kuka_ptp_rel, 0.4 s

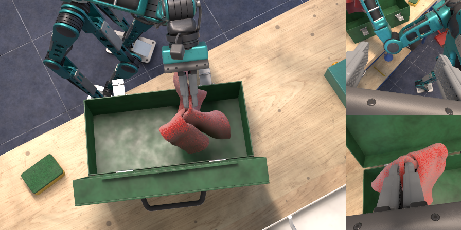R joints 60 -12 21 107 113 100 4, 478 -435 282, 32 -72 -61, -92 -40 0, 8. L joints 92 36 -28 109 -53 90 -12, 291 69 456, -8 -84 -54, -97 20 -16, 94. Torso joints 220. Camera 623 -842 1463, -14 29 -95, 95 30 -5

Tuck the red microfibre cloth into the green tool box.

R: PTP_REL {A1 -6.66, A2 -1.05, A3 7.03, A4 -0.90, A5 5.67, A6 -1.28, A7 3.31}
R: GRIP(4.5)
